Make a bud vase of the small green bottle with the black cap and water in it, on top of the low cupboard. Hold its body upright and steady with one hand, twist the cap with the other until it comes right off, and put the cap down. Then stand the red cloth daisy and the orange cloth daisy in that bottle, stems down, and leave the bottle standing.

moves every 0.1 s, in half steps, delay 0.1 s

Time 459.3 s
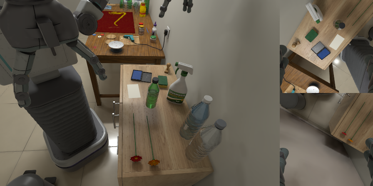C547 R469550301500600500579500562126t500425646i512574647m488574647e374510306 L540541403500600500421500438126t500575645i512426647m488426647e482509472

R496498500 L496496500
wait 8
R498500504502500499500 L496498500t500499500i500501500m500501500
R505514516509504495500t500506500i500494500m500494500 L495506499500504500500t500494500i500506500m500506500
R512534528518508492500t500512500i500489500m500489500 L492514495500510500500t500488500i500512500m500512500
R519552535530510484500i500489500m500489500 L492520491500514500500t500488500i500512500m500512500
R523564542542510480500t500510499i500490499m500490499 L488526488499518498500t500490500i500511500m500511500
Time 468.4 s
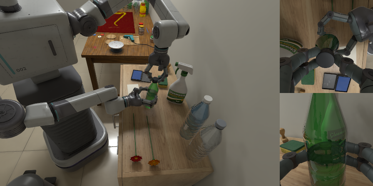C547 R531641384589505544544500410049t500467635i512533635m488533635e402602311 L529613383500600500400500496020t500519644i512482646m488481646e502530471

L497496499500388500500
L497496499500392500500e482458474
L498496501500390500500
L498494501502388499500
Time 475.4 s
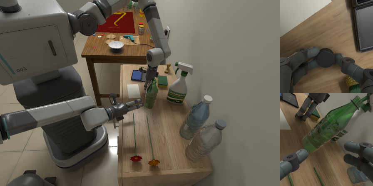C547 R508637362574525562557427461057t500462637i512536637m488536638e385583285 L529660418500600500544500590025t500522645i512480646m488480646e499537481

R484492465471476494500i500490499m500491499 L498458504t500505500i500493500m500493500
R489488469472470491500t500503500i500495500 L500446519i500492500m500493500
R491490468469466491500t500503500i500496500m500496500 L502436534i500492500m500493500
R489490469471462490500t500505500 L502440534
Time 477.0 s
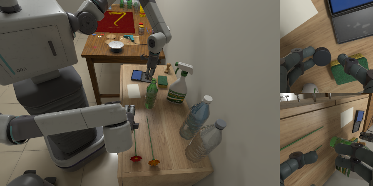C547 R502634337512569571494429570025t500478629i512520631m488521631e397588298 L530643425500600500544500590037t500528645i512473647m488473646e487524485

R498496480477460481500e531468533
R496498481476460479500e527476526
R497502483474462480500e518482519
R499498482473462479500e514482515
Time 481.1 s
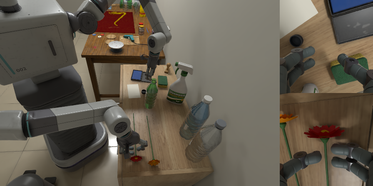C547 R509660312532595494406531490013t500484629i512515630m488515630e396587297 L530643425500600500544500590038t500528645i512473647m488473646e487524485

Rt500505500i500495500
Rt500504500i500495500m500495500
Rt500503500i500495500m500495500
Rt500503500i500495500m500495500
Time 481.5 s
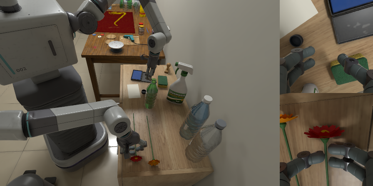C547 R509660312532595494406531490003t500489629i512510631m488510631e396587297 L530643425500600500544500590038t500528645i512473647m488473646e487524485

Rt500504500i500495500m500495500
Rt500500499i500499499m500499499
Rt500503497i500498498m500498498
hold
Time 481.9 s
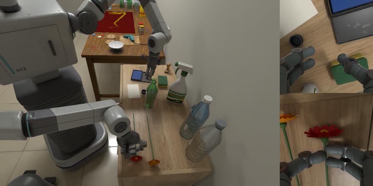C547 R509660312532595494406531490000t500490630i512507631m488507631e396587297 L530643425500600500544500590038t500528645i512473647m488473646e487524485

R496494500499500498500m500497499
R497478502t500503499
R497456502498496497500e499476491
R498430508490490487500
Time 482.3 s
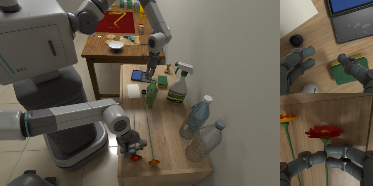C547 R509658312533594494406532489000t500491629i512507630m488507631e396586296 L530643425500600500544500590038t500528645i512473647m488473646e487524485

R496412516483482480500
R493404527480478475500
R493400535481478472500
R495402543480480470500
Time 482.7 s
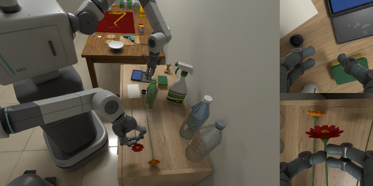C547 R509639316548587488414544473000t500491629i512507630m488507631e391578289 L530643425500600500544500590038t500528645i512473647m488473646e487524485

R494402545479482468500
R494404548478482467500
R495404547477484465500
R496408549474484464500
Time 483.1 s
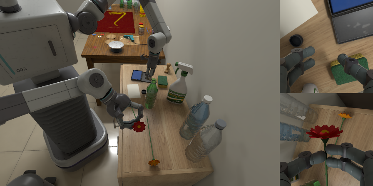C547 R508618326569570483432556453000t500491629i512507630m488507631e386571285 L530643425500600500544500590038t500528645i512473647m488473646e487524485

R495408550472484465500
R497410550470484465500
R497406550469484463500
R499412549468482466500
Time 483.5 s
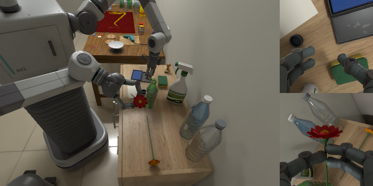C547 R509600335585549480451560436000t500491629i512507630m488506631e386567284 L530643425500600500544500590038t500528645i512473647m488473646e487524484

R502410550466480467500
R506412550465480469500
R508414549465478472500
R512416551464476475500
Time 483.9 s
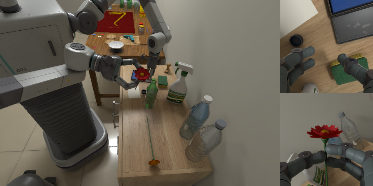C547 R510579347597519485478548415000t500491629i512507630m488506631e387561286 L530643425500600500544500590038t500528645i512473647m488473646e487524484

R515420552466472478500
R519420556465468481500
R525426557466466485500
R533438564466464490500
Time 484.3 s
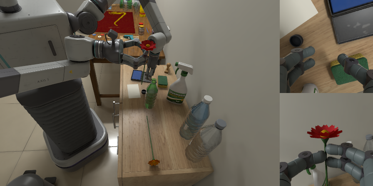C547 R515562359600503504503526403000t500491629i512507630m488506631e389553289 L530643425500600500544500590038t500528645i512473647m488473646e487524484

R541446569468462493500i500498500m500497498
R548468574474466499500e535468547
R554488575479470501500e546488554
R548506565487478501500
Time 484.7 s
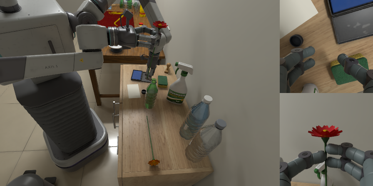C547 R523553373597502526526506404000t500491629i512507631m488506631e394545296 L530643425500600500544500590038t500528645i512473647m488473646e487524484

R534518545494488501500
R516510523 L497494499
hold
Ri500497498
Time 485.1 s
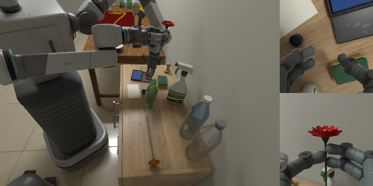C547 R532556383593505536536500407000t500491629i512507631m488506631e401548304 L530643425500600500544500590038t500528645i512473647m488473646e487524484

hold
R497498499
R497506499498500497500
R496514500495500491500
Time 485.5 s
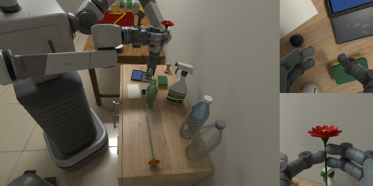C547 R531556383593505536536499407000t500491629i512507631m488506631e401548304 L530643425500600500544500590038t500528645i512473647m488473646e487524484

R496524500
R496534500
R497556502
R498578501499498503500
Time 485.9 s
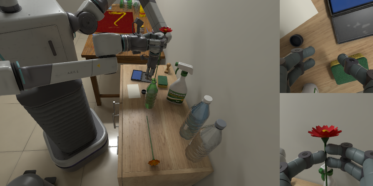C547 R531563383593502536536496407000t500491629i512507631m488506631e402555303 L530643425500600500544500590038t500528645i512473647m488473646e487524484

R500592500498498504500e508576502
R498602501497500507500e508578505
R496600500497500507500
R493596500499500505500
